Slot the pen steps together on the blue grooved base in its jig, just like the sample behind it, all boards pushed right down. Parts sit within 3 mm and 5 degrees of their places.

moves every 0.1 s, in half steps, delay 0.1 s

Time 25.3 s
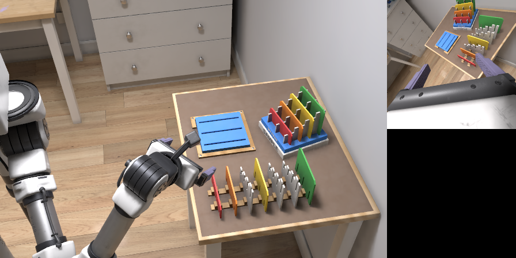C546 R494701419532560573581523446110e423737361

hold
Re488486487
Re467466468
R500500500e452448457
Re445436454
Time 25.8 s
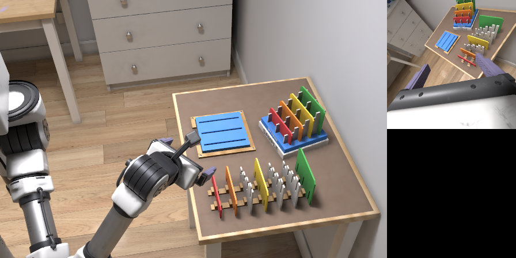C546 R494701420532560573581523446110e418731356

R499500502500498500500e448430457
Re448428462
Re451422467
R498500499e450424473
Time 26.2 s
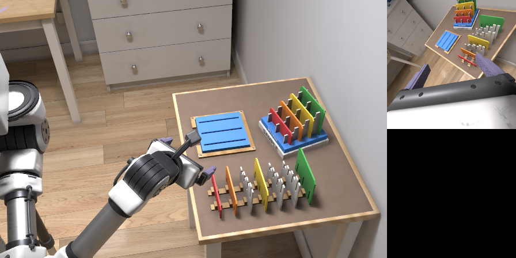C546 R494701420532560573581523446110e407716348

Re466442483
hold
hold
hold
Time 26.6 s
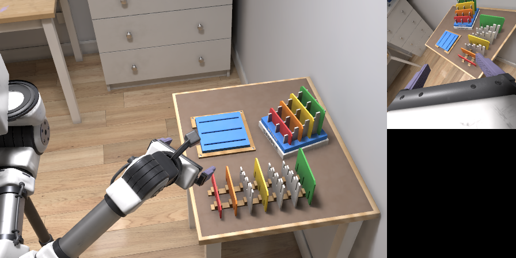C546 R494701419532560573581523446110e403709345

hold
hold
B501503500
B502506500
B504510500
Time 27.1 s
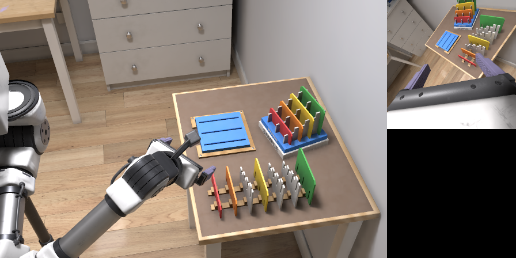C546 R494700420532560573581523446110e403709347

B505513500
B507517500
B508521500
B509524500
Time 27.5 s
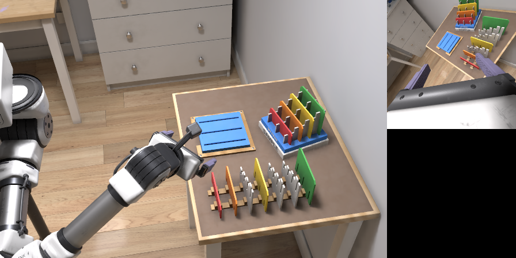C546 R495700427532560573581523446110e404709354

B510527500
B511529500
B512532500
B513535500
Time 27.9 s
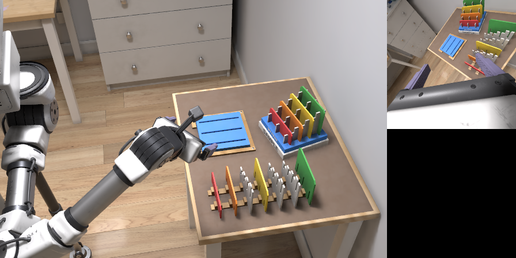C546 R496700440532560573581523446110e405709366

B514538500
B515540500
B516542500
B516543500
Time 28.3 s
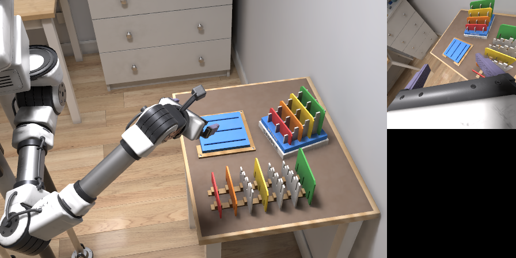C546 R497700458532560573581523446110e407709384

B517545500
B517546500
B517547500
B517547500
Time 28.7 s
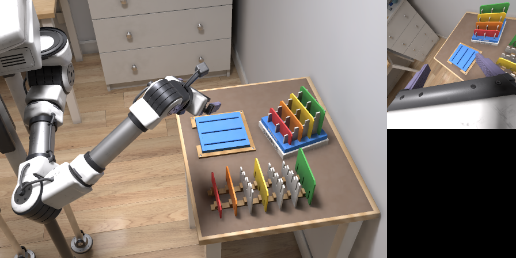C546 R499701478532560573581523446110e408709404

B518547499
B518547499
B518547500
B518547500
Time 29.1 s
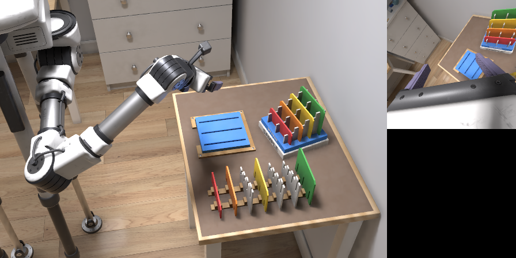C546 R501701498532560573581523446110e410709424

B517546500
B516544500
B516542500
B516541500
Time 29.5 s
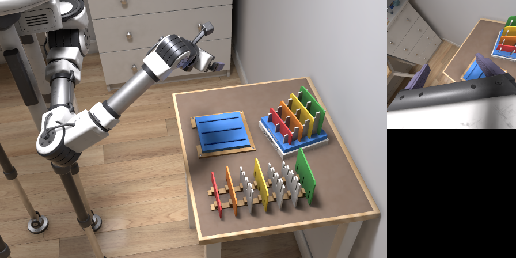C546 R503700518532560573581523446110e412709444

B515539500
B514537500
B513535500
B512532500
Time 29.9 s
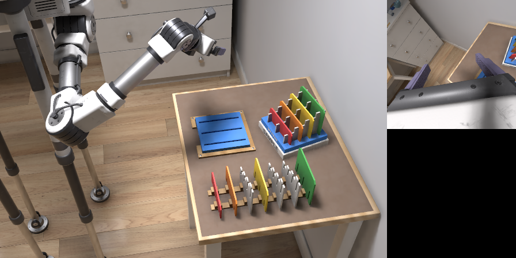C546 R505700534532560573581523446110e414709460

B511529500
B509526500
B508523500
B507519500
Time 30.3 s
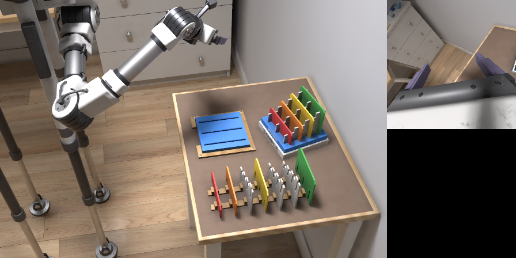C546 R506700546532560573581523446110e415709472

B506516500
B505512500
B504509500
B502505500
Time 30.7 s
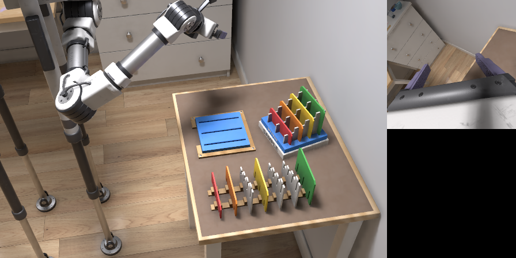C546 R507700552532560573581523446110e416709478

hold
hold
hold
hold
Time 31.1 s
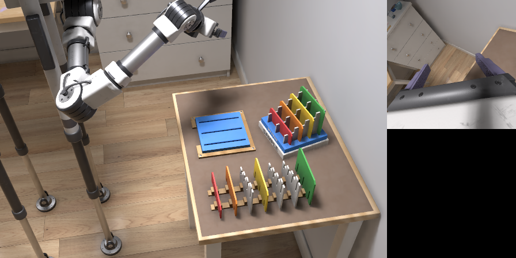C546 R507700552532560573581523446110e416709478

hold
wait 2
R500508500e500508500
R500522500e500522500
R500540500e500538500
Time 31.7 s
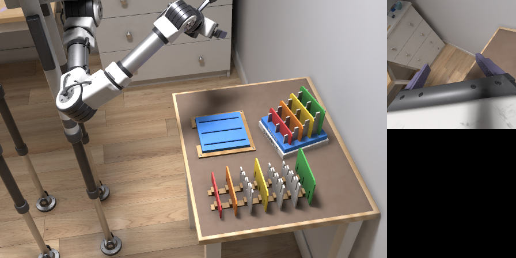C546 R507703552532560573581523446110e416711478

R500550500e500548500
R500554500e499552502
R500548500e499546502
R500536500e500536500
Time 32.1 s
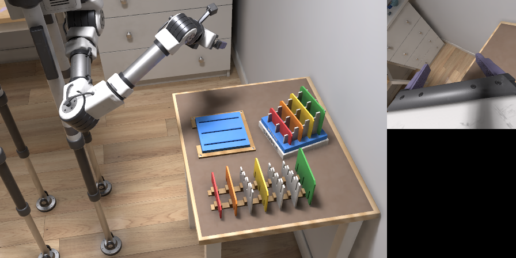C546 R507713552532560573581523446110e415721479

R500520500e503524499
hold
hold
hold
